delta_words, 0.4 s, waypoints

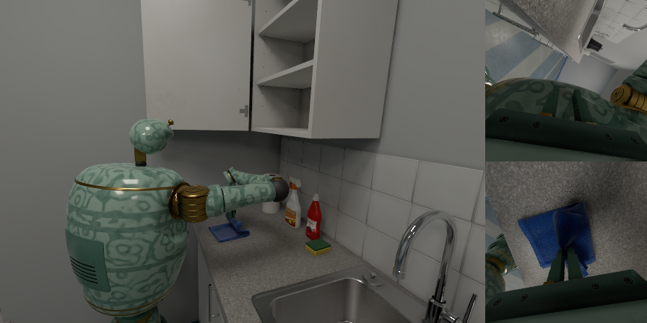R -43 475 1034, 1 100 1, 89 -2 45, 8. L -231 480 845, 43 26 -87, 29 -95 -14, 26. Camera 562, 0 18 98, 100 -2 0

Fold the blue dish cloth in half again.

R left 33 down 35 near 18 tipnear 1 close 3 L right 0
